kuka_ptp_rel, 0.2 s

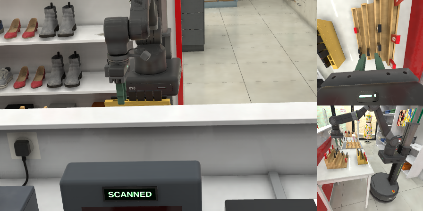R joints -5 49 57 0 73 -84, 688 -16 196, -1 0 -100, 100 -2 -1, 26. Torso joints 475. Base. Camera 2020 252 751, -91 -10 -40, -9 99 -5

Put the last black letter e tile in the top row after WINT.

PTP_REL {A1 0.16, A2 5.08, A3 -5.52, A4 0.02, A5 0.45, A6 -0.01}
